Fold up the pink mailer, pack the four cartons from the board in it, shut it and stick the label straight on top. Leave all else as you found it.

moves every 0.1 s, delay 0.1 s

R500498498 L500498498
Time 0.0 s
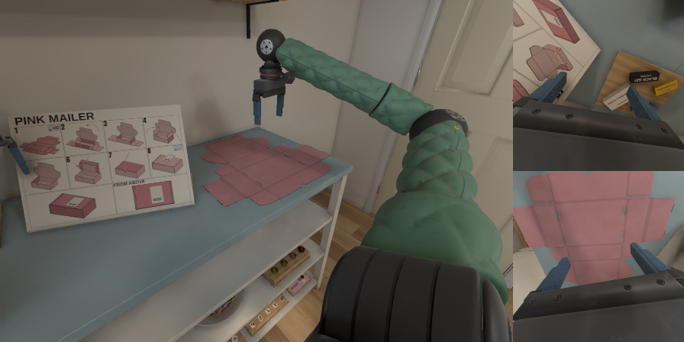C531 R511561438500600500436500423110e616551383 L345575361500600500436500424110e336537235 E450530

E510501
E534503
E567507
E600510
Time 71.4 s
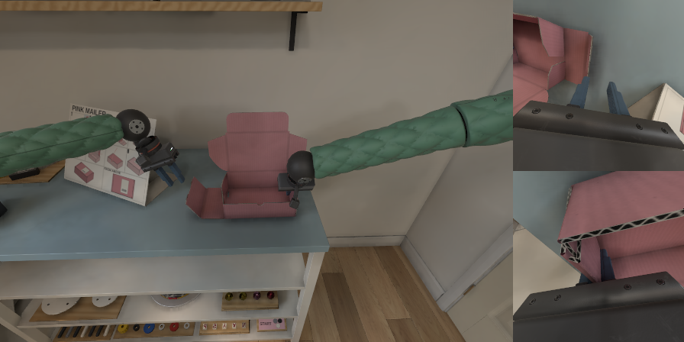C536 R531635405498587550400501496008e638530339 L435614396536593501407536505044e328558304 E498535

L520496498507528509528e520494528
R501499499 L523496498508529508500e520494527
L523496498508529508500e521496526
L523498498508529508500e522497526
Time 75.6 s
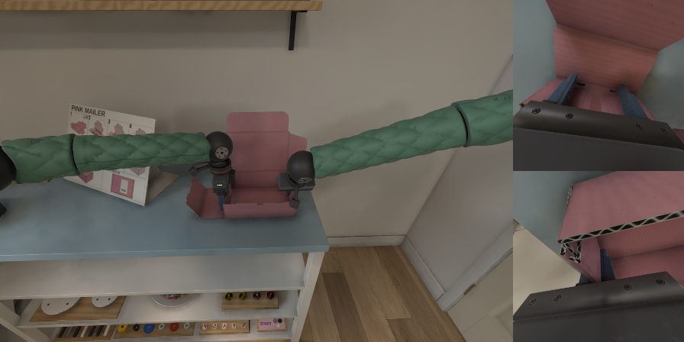C536 R531635405498587550400500496008e638529339 L471637397500600500496500600076e362561338 E498535

L490464499500500498500e491485494
L493449498500499496460e491483494
L490452497499492495460e489487491
L486465497498484495460
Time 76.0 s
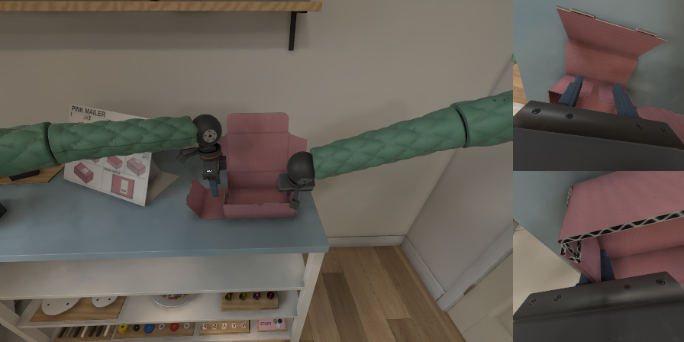C536 R531636405498587550400500496008e638530339 L466624397503600500495500600055e356555333 E498535

L482479496497477495465
L481487496497472494500
L480494495496470494500e485504486
L480494495496470495500
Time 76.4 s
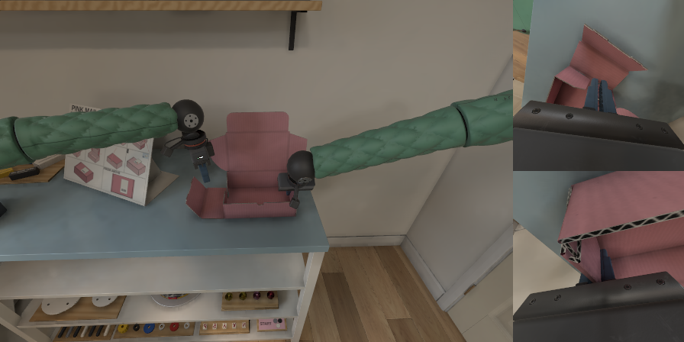C536 R531635405498587550400500496008e638529339 L459613396511599499464505593004e348553327 E498535

L480494496496470495500
L479496497496470494500
L477497498495470494500
L477498499493472494500e485505484
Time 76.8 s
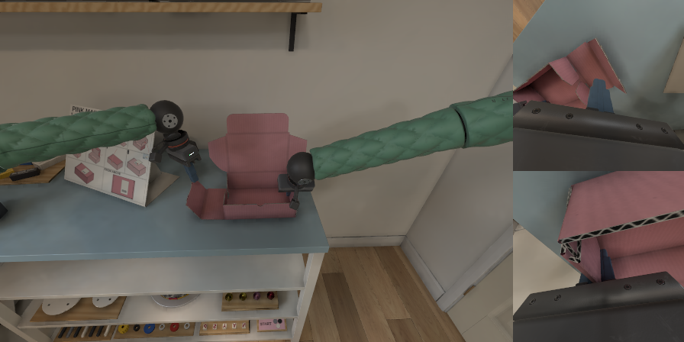C536 R531636405498587550400500496008e638530339 L450612394520598500428514568000e339555318 E498535

L476500500492471493500e486504484
L476501501492471492500e487507483
L478503501492472493500e488509484
L481506502492472493500e490510486
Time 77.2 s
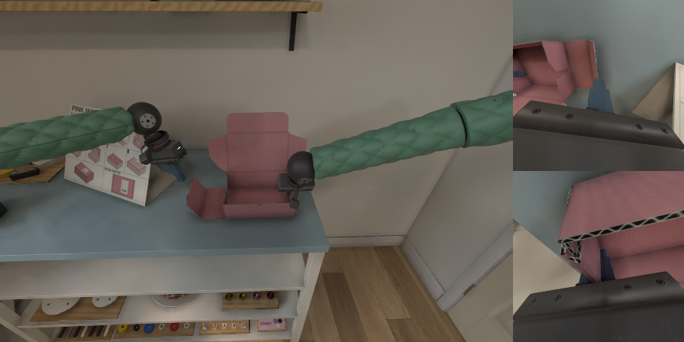C536 R531636405498587550400500496008e638530339 L439613395531595500408530524000e331556308 E498535

R501499499 L494519502494480493500e496513494
L506534501496487494500e503519503
L519545501498494495500e510522513
L525547501500499496500
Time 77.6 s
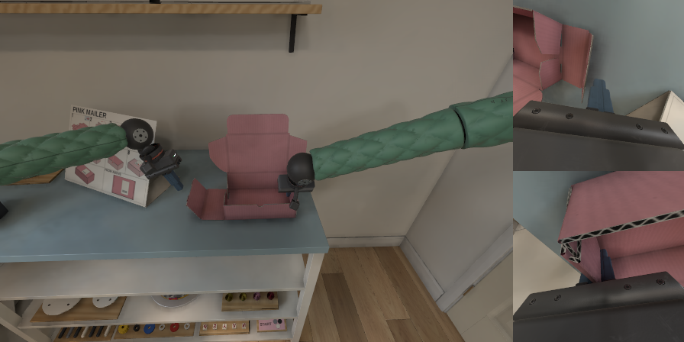C536 R532636405498587550400501496008e638530340 L438624396539592502408540496000e328561304 E498535

L518530500
L507507499
hold
hold
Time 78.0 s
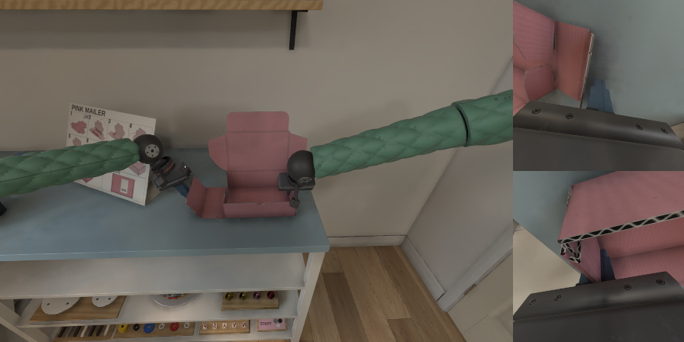C536 R531635405498587550400500496008e638529339 L443634396542591502409542496000e331566307 E498535

hold
L501499500
L504500500
L509500500
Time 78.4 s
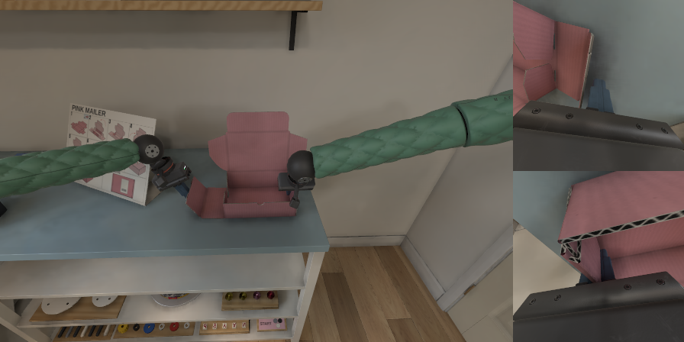C536 R531635405498587550400500496008e638529339 L443634396542591502409542496000e331566307 E498535

L512500500
L512499500
L509498499
L506497499
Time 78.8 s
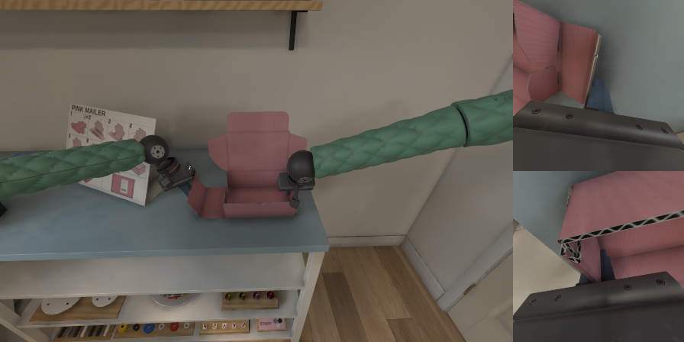C536 R531635405498587550400500496008e638529339 L448634397542591502409542496000e333566309 E498535

L504496499
L505496499
L505494499
L506490500
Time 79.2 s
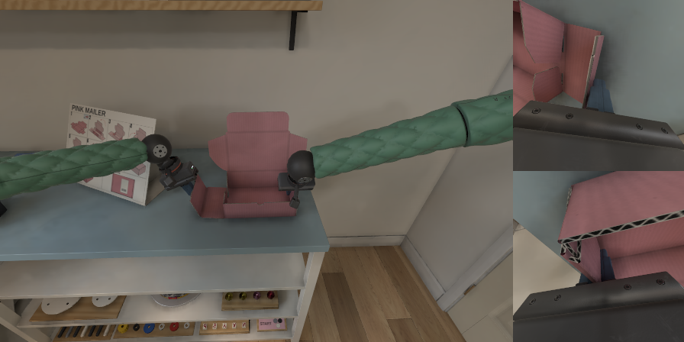C536 R531635405498587550400501496008e638529339 L449633397542591502409542496000e334566311 E498535

L507485500
L509482499
L513480499e509494511
L517480499e511492514
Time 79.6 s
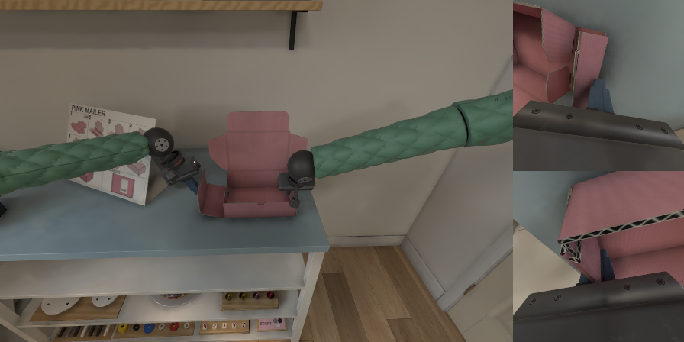C536 R531635405498587550400500496008e639529339 L452629397542591502409542496000e334565312 E498535

L518481500500500500514
L517486500
L517486501500500499528
L518492499
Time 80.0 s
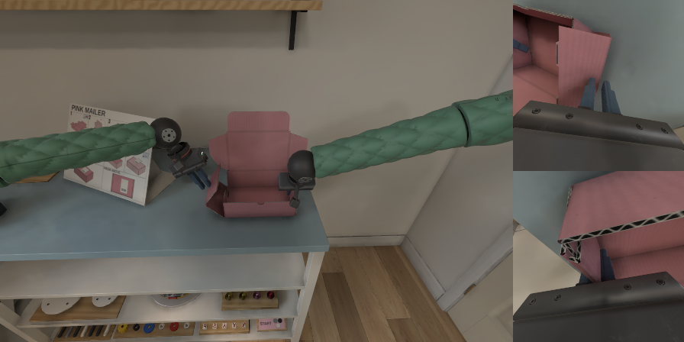C536 R531635405498587550400500496008e638530339 L459621397542591502409542496023e338561316 E498535

L519495499500500500512
L518497500
L517500500500500500506
L517502499
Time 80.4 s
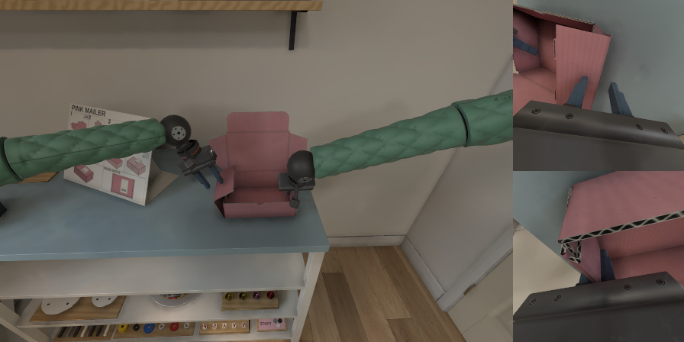C536 R531635405498587550400501496008e638529339 L467619397542591502409542496045e342561321 E498535

L514502499500500501500
L511501499500500504500e514496514
L510502500502500507494
L511503502504500509500
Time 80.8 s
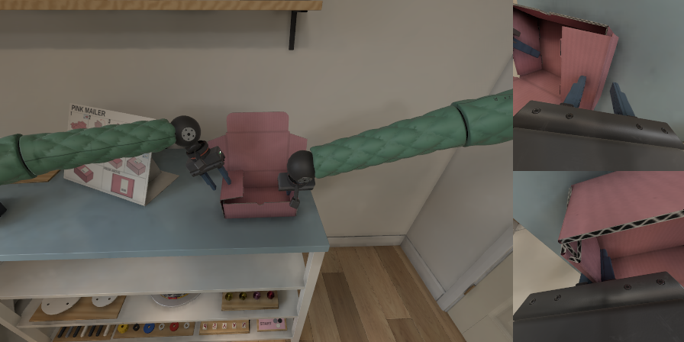C536 R531635405498587550400501496008e638529339 L472621398539592502408539496045e346560325 E498535

L511505503507499511492
L509507504511498513500
L507508505514498515500
L504511506515497516500
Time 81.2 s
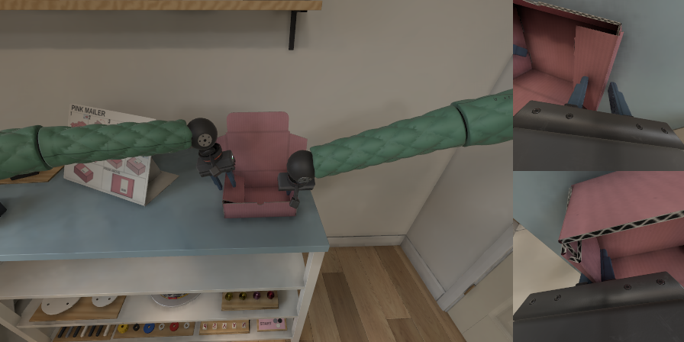C536 R531635405499587550400501496008e638529339 L476623399522596514403523498038e352555331 E498535

L503514506516497515503
L501516505516497513500
L500519505516497510505e516504512
L499518506516498506500e510509508
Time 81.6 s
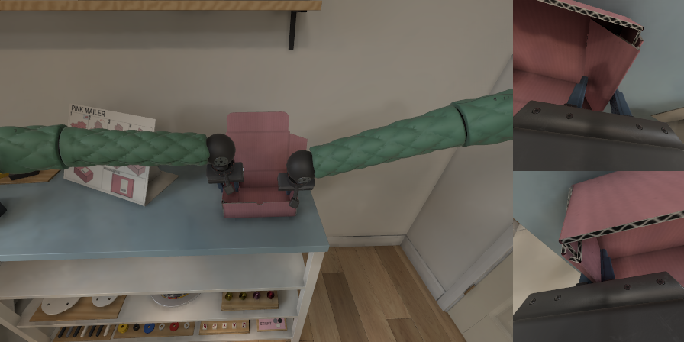C536 R531635405499587550400501496008e637529339 L477630402502593537400503497043e360553337 E498535

L498513504513499503489e504510504
L494507500507499501500
L493501499502500500478
L492499500
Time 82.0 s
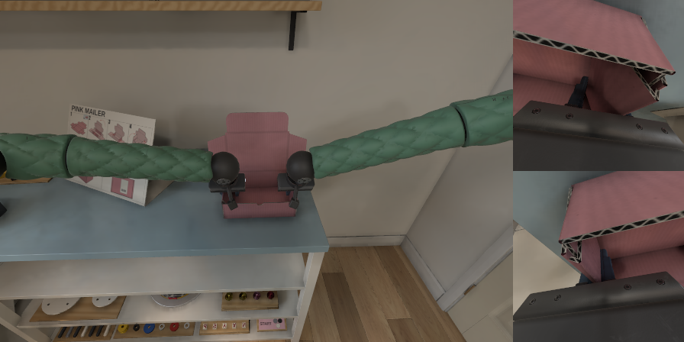C536 R531635405498586550400501496008e637530339 L476635403498587550400500496034e362555338 E498535

L494499500501500500490
L495498499501499500490
L496498499500500500490
L498499500500500501491
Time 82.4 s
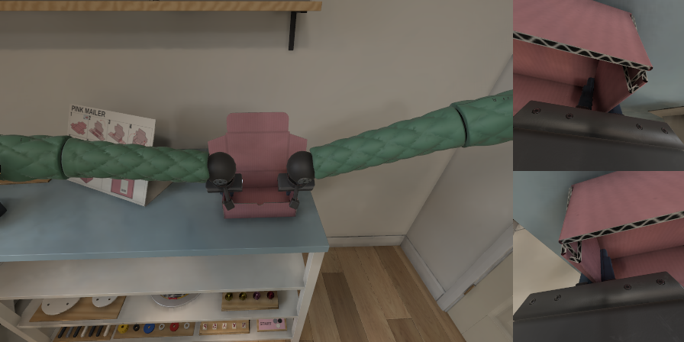C536 R531635405498587550400500496008e638530339 L474635403498587550400501495015e360555337 E498535

L499498500500500501493
L500498499501500500494
L500498499501500500495
hold
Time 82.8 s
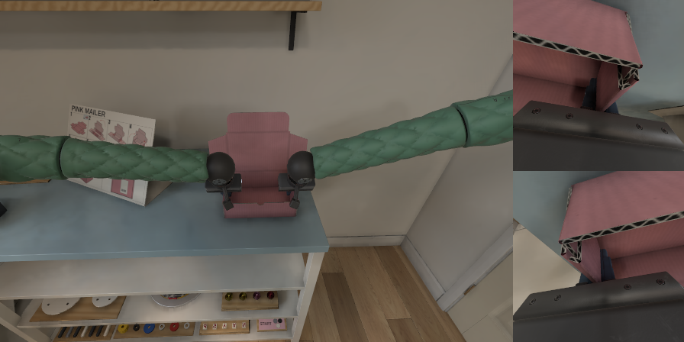C536 R531635405498586550400501496008e638530339 L474635403498587550400500496008e359555336 E498535

hold
L500498499500499500500
hold
hold
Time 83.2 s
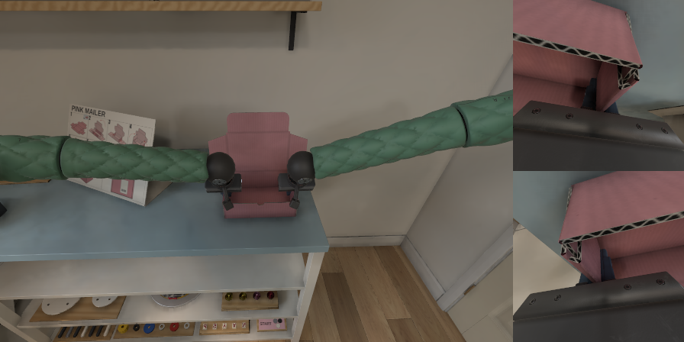C536 R531635405498587550400500496008e638530339 L474635403498587550400500496008e359555336 E498535

hold
R499498498500500500512 L501499500500500500511
hold
hold
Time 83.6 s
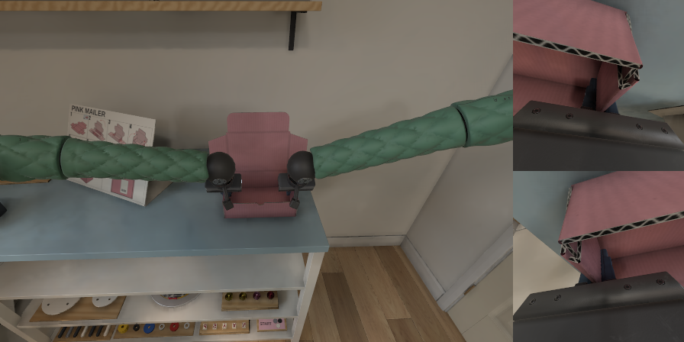C536 R531635405498587550400500496020e638530339 L474635404498587550400500496008e359555336 E498535

L499498499
hold
hold
R502499501 L499498500
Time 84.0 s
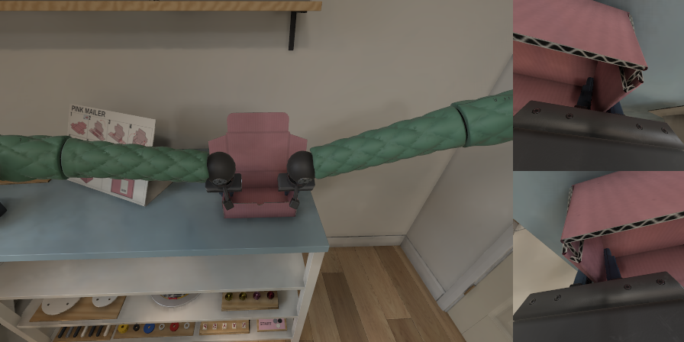C536 R531635405498587550400500496021e638530339 L474635404498587550400500496020e360555337 E498535

R505499503 L498498501
R506499503 L497499501
R506500502 L496500500
R504501500 L496501499
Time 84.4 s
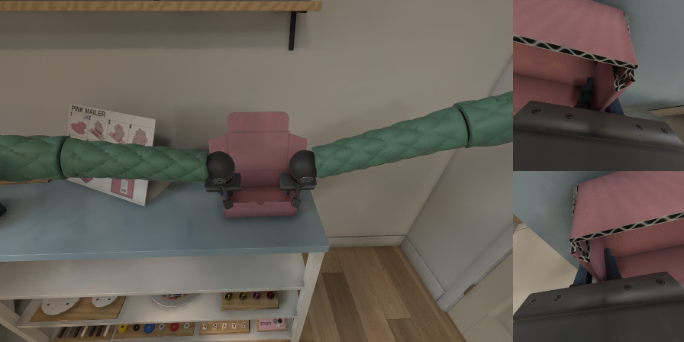C536 R533635406498587550400500496021e639530338 L473635404498587550400500496020e359555336 E498535

R503503499500501500500 L497502499
R502506499 L498506499
R502511499 L498512499
R502516499e493510507 L498516499e505509502
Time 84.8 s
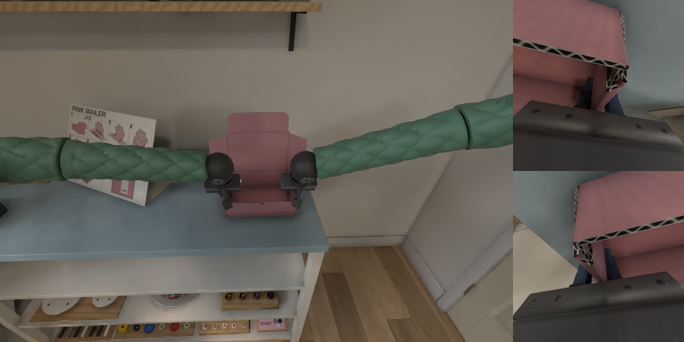C536 R533636407498587550400499496022e640531339 L473636405498587550400501496020e359556337 E498535

R502521499e493508507 L498521499501501501500e504511503
R502522500e494515507 L498522500e503513501
hold
hold
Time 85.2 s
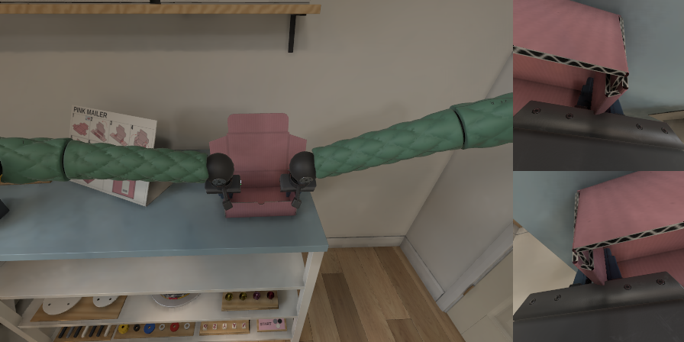C535 R533639408497589546400499496022e638532341 L473638406499588547400501496019e360557339 E498535

hold
R503518502
hold
hold
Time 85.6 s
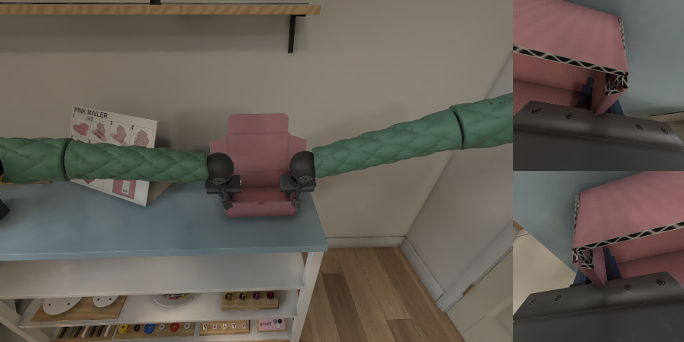C535 R533639408497589545400498496021e638532342 L473638406499589545400501496019e360557339 E498535

hold
hold
hold
R502513503 L497513502
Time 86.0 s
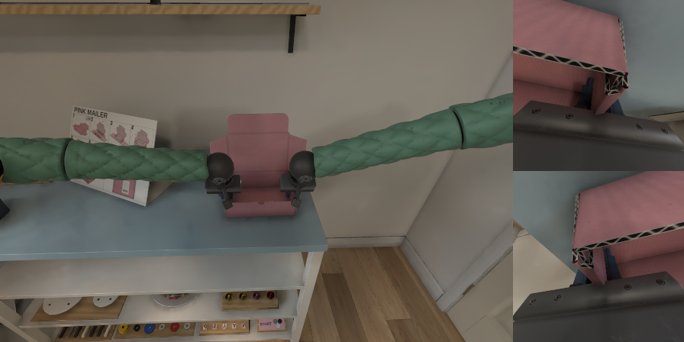C535 R533639408497589545400498496021e638532342 L473638406499589545400501497019e360557339 E498535

R501505503 L498506502
R500498503507500498505 L499499502506500501506
R499492502 L501493502
R499491501e497498502 L501492501
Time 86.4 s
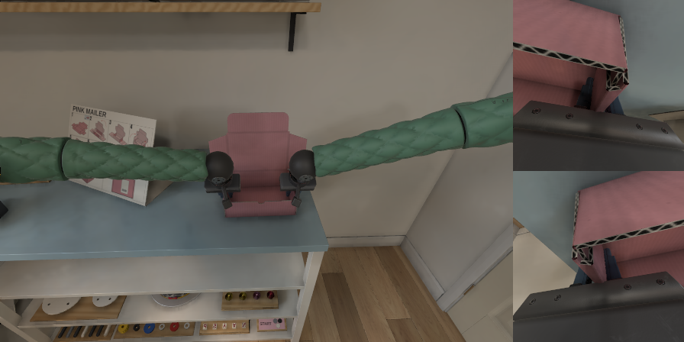C536 R533637407498589546400500496026e638531340 L473637405499588547400501497026e359556337 E498535

R499494499504501500500e496499503
hold
hold
hold
